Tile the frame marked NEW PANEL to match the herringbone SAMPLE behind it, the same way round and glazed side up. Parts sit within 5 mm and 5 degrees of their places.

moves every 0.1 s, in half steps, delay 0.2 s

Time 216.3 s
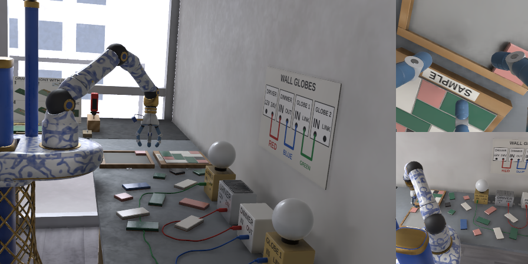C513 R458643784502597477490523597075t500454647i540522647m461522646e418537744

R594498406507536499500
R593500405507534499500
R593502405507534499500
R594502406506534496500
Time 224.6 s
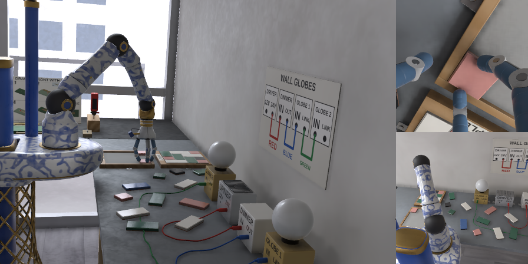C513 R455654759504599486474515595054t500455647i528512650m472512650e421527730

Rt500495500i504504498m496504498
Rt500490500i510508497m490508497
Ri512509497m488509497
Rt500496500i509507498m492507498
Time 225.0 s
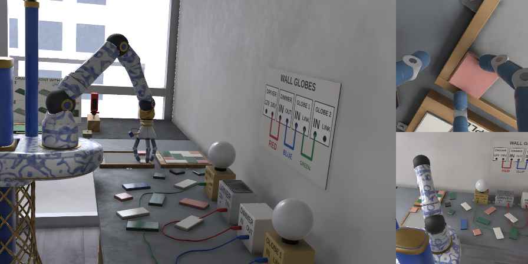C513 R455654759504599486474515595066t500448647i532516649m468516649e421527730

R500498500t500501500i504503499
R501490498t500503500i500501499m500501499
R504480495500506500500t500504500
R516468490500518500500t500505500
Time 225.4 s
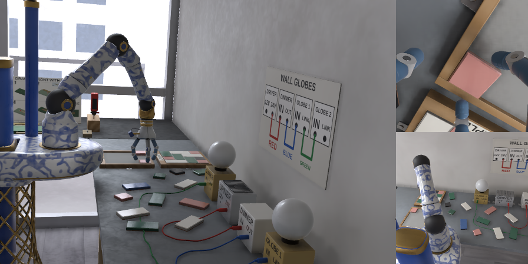C513 R455653759504599486474515595082t500445647i540522647m460523647e421527730

R531460482502530501500t500505500
R550462471502548501500t500505500
R563472462502564501500t500504500
R576490457502578501500t500504500
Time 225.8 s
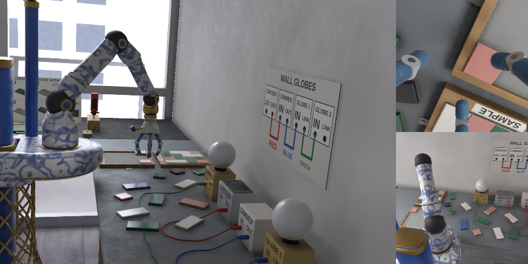C513 R461645755501599486497514599076t500451647i539522646m461523646e421523725

R584506454503586499500t500502500
R581520457503584499500
R571530463503572499500
R556534472501554498500
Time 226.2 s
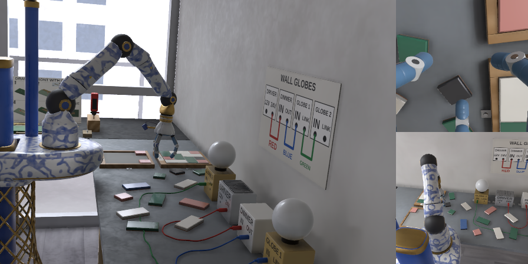C513 R478646745493599490554512583074t500455647i539522646m461523646e430529722

R538534481501538498500
R521526488501522498500
R509518495501510498500
R503510499
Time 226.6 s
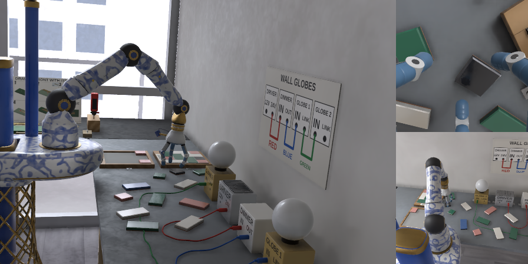C513 R487653740491599493577511562074t500455647i539522646m461523646e436536722

hold
hold
hold
hold
R504508502
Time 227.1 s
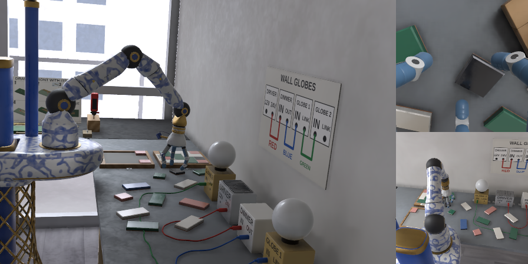C513 R487654740492599493578511561074t500455647i539522646m461523646e437537722

R507518503502498501500
R508520502
R506514501
hold
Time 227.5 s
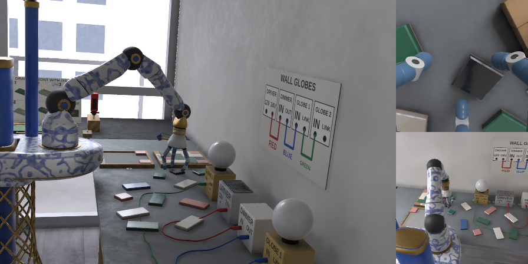C513 R489657741491599494578511562074t500455647i539522646m461523646e439539722

R500502500
hold
hold
Ri490495500m509494500
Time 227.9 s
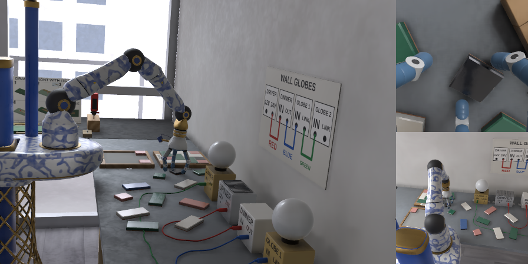C513 R489658741491599494578511562074t500455647i539522646m461523646e439540722

Ri494496503m506496503
Ri494496503m506496503
Ri493496502m507496502
Ri490494500m510494500
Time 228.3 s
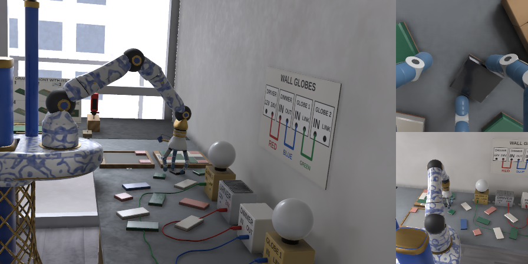C513 R489658741491599494578510562065t500455647i533519648m466519648e439540722

Ri489494499m511494499
R500500500i488494498m512494498
Ri488496498m512496498
Rm511498498
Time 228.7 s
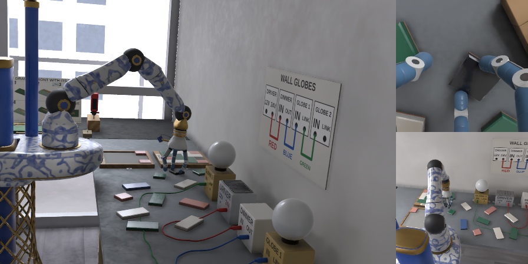C513 R489658741492599494578510562055t500455647i528514650m472513650e439540722

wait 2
R497488501500498500500
R492474503500494500500
R478456514500482500500
R464446525500468500500
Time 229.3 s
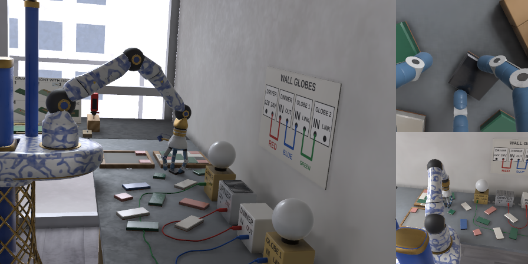C513 R488655741492599494577510564055t500455647i527513650m472513650e438538722

R445448540500452500500
R425460555500436500500
R410478567498422499500
R400496574498414499500
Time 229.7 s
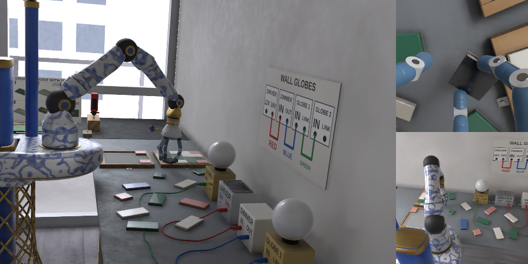C513 R479646748494600492556510582055t500455647i527513650m472513650e432531722

R405508572499418502500
R419514563499430502500
R438514550500446500500
R454514536500462500500
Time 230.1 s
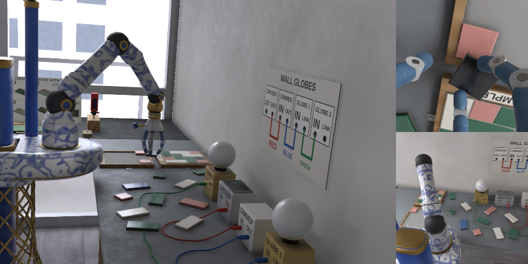C513 R458646765501599489493511599055t500455647i527513650m472513650e421525729

R474512521502478501500
R489508508502490501500
R497504501
hold
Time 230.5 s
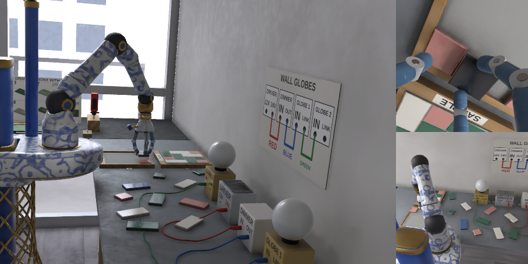C513 R451648771503599490473510596055t500455647i527513650m472513650e419526731

hold
hold
R500504504490502497500
R501510507482504496500
R499514506487502496500
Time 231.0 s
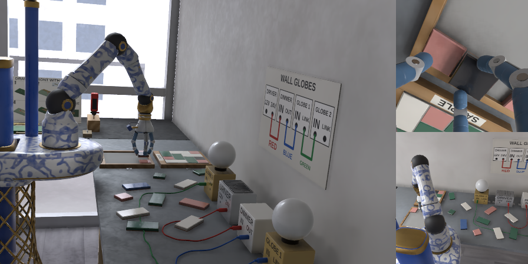C513 R451649771503599490473510596055t500455647i527513650m472513650e419526731

R500518500
R503516499
R504514502
hold
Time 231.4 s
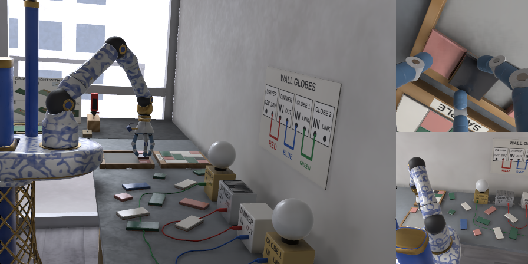C513 R451652771505598482475519595055t500455647i527513650m472513650e418530737

hold
hold
hold
Ri492498498m508499498
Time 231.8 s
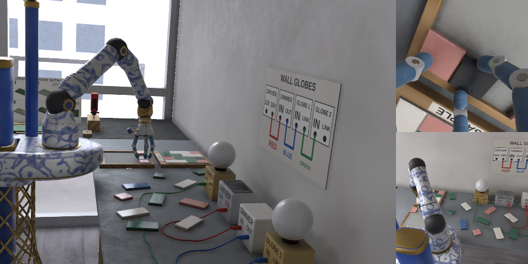C513 R452654772505598482475519595055t500455647i527513650m472513650e419531738

Ri497499499m503500499
Rt500499500i501500500m499500500
Rt500498500i501501500m499501500
Rt500497500i502502500m498501500
R500500500t500494500i505504498m495504498
Rt500490500i511508497m489508497
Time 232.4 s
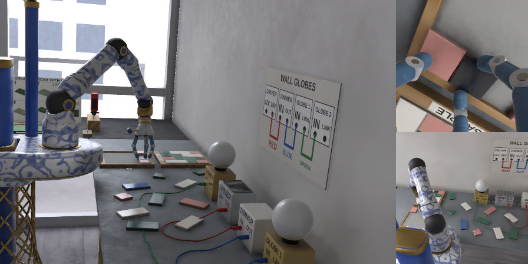C513 R452654772505598482475519595056t500454647i527513650m472514650e419531738

Rt500493500i512509497m489508497
Rt500497500i508506498m493506498
R500498500t500502500i503503499m498502499
R501490498500502500500t500503500
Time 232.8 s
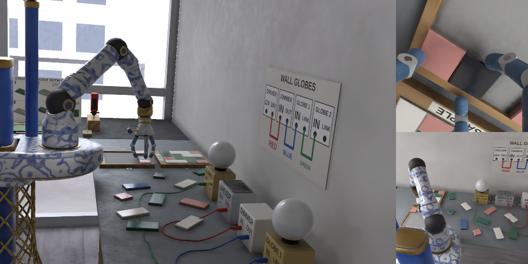C513 R452654772505598482475519595079t500444647i538521647m461521647e419531738

R503480493t500504500e492488494
R512470479500506500500t500504500e493480483
R524464465500512500500t500505500
R538464445500518500500t500505500
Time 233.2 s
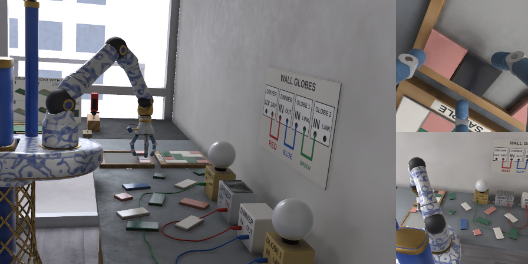C513 R452651771505598482476519595079t500447647i539522647m461522647e418530737

R551470427500524500500t500505500
R561482412499528502500
R568492400499532502500
R573498395500534500500
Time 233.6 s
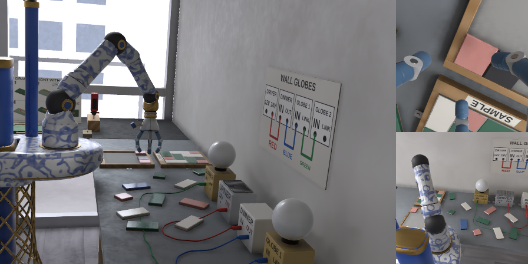C513 R459644760503598482488518598075t500453647i539523647m461522647e419525729

R572500393500534500500
R572500393500534500500
R573500395501534498500
R573506395501536498500
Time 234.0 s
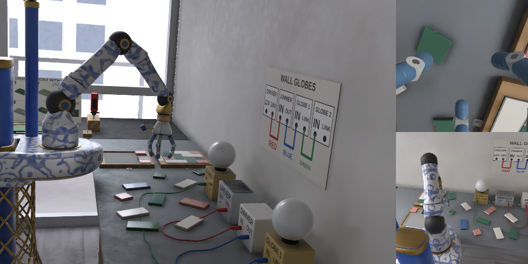C513 R474643737497598482513518597074t500455647i539523647m461522647e427524719

R569514398500534500500
R563524406500530500500
R554528420501526498500
R542530440499520497500
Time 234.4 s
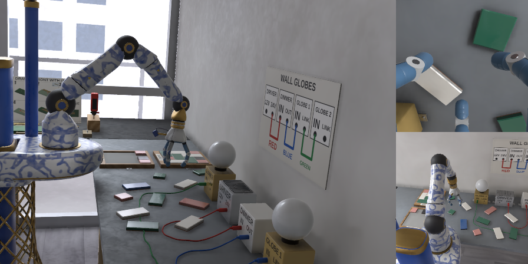C513 R491645711492598484540518590074t500455647i539523647m461522647e438530706

R530532457499514497500
R516526477
R507516490500504500500
R501508498500502500500
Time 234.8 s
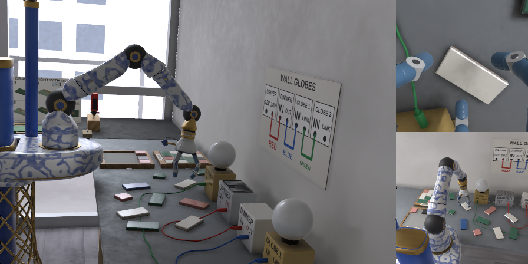C513 R499652699491598485552517584074t500455647i539523647m461522647e444537702

hold
R500498500
hold
hold
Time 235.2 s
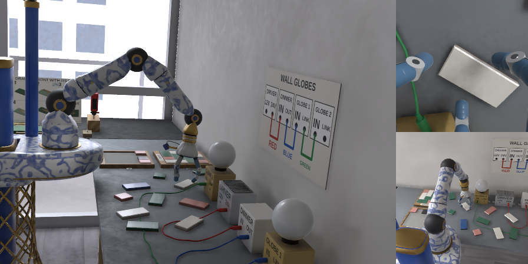C513 R499654698490598486553517583074t500455647i539523647m461522647e445538702

hold
R504508502
R506518501500498500500
R506518501
R506514501
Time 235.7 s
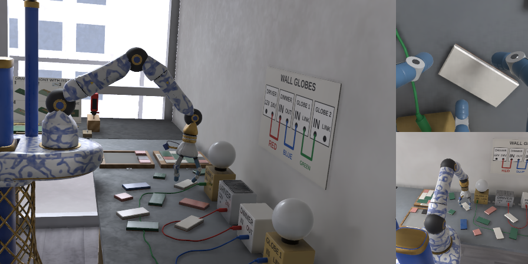C513 R500655699491598485553517583074t500455647i539523647m461522647e446539702

hold
R500502500
hold
hold
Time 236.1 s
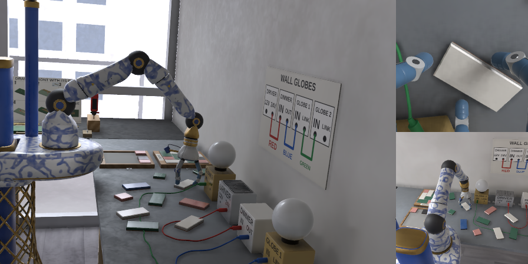C513 R501657699491598485552517584074t500455647i539523647m461522647e447541702

Ri492495500m508495500
Ri493496503m507496503
Ri493496503m507496503
Ri492496502m508496502
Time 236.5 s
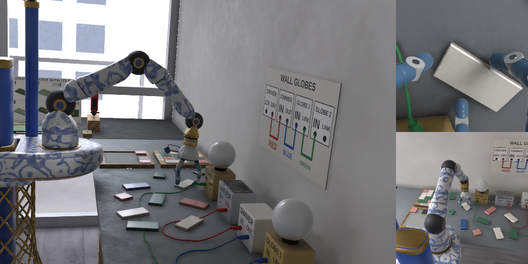C513 R501657699491598485552517584069t500455647i536520647m464520647e447541702

Ri489494500m511494500
Ri488493499m512494499
Ri487493497m513493497
Ri486493496m514494497
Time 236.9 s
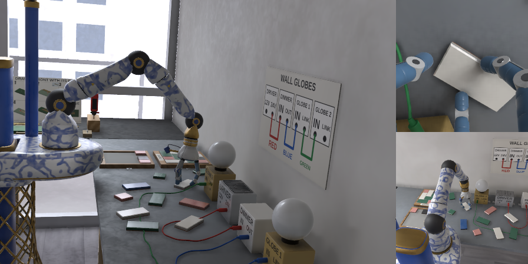C513 R501657699491599485552517584056t500455647i527515650m472515650e447541702

Ri486496496m513496497
Rm513498497
Ri486498496
hold
R500498500
R497488501
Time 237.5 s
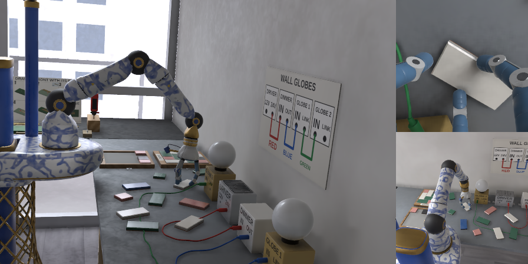C513 R501657699491599485552517584054t500455647i528512650m472512650e447541702

R493474505500502500500
R478458514500506500500
R461448526500510500500
R436448540500516500500
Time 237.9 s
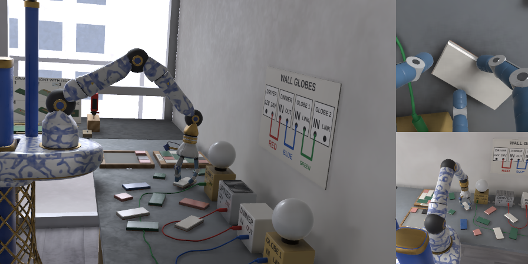C513 R499654700491599485553517583054t500455647i527512650m472512650e445539702

R417456553499522502500
R398472564499528502500e438450537
R386488574499530502500e438458541
R379496579501532503500e440464537
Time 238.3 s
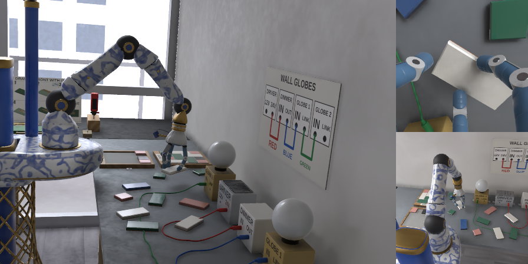C513 R481644711489599487566517573054t500455647i527512650m472512650e432525709

R378498579501532503500
R378498579499534502500
R377500580499534502500
R377502580501532503500
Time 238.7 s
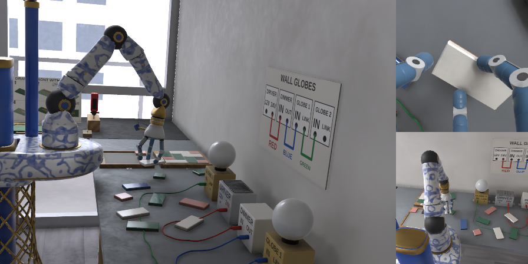C513 R456643729486599490582517555054t500455647i527512650m472512650e418517717

R380506578501532503500
R394510569501528503500
R407514559500524500500
R429514546500520500500
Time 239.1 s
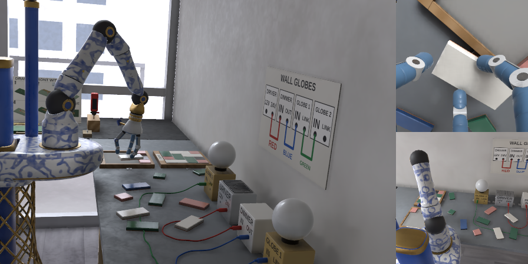C513 R433644744484599493591517537054t500455647i527512650m472512650e409514721

R449514533501514503500
R473512520501508503500
R489508510502504501500
hold
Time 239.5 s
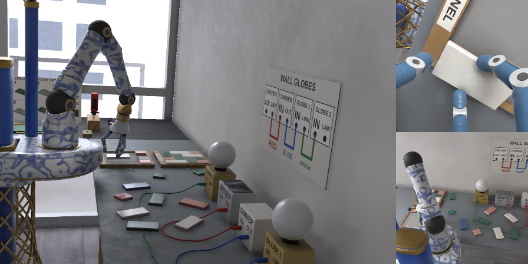C513 R419648753483598495595518525054t500455647i527512650m472512650e403515727

R500500500
hold
hold
R504504502497500501500
R505512503
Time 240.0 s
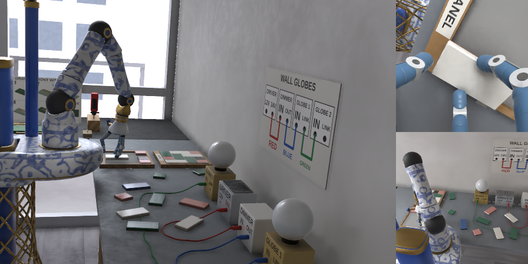C513 R419648754483598496595518524054t500455647i527512650m472512650e403515728

R504518502497500501500
R501518498
R499516497
R499512497
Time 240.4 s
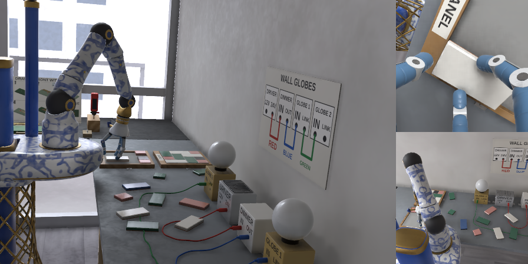C513 R419651755482598494595519524054t500455647i527512650m472512650e405518731

R499506497
hold
hold
Ri490498497m510498498
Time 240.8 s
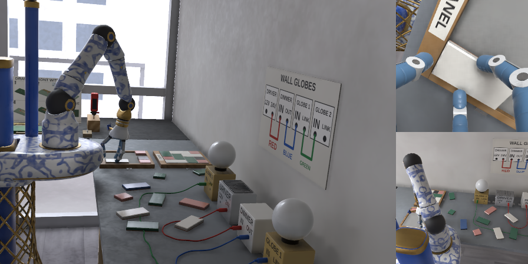C513 R419654754482598494595519524054t500455647i527512650m472512650e406519732

R498498499i496499499m503500499
Rt500499500i501500500m499500500
Rt500498500i502501500m499501500
Rt500496500i503502499m497502499
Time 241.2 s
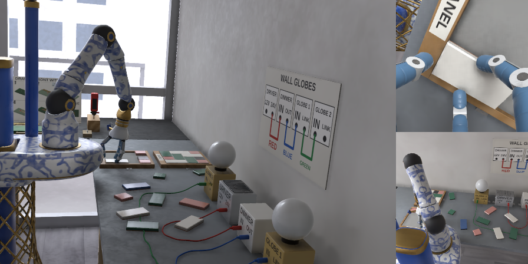C513 R419654754482598494595519524054t500455647i527512650m472513650e406519732

Rt500492500i508507498m493506498
Rt500490500i513511498m487510497
Rt500494500i510509498m490508498
Rt500499499m495505498
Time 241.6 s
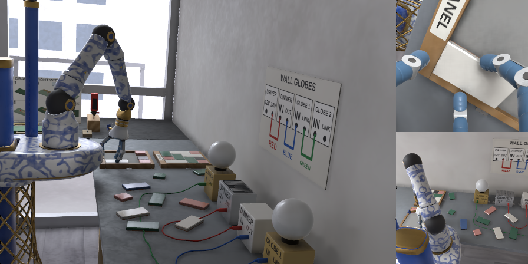C513 R419654754482598494595519524066t500449647i532516648m468516649e406519732

Rt500502500i501501499
R503490499t500504500
R510480498500498500500t500504500
R526470497501496498500t500504500
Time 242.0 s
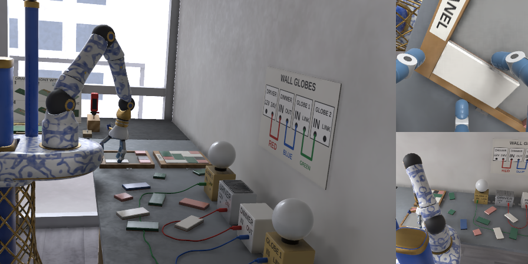C513 R419653754482598494595519524080t500446647i539522647m461523647e406519732

R547464498501494498500t500504500
R574464498501492498500t500505500
R597470496502490496500t500504500
R622482495503488495500t500503500
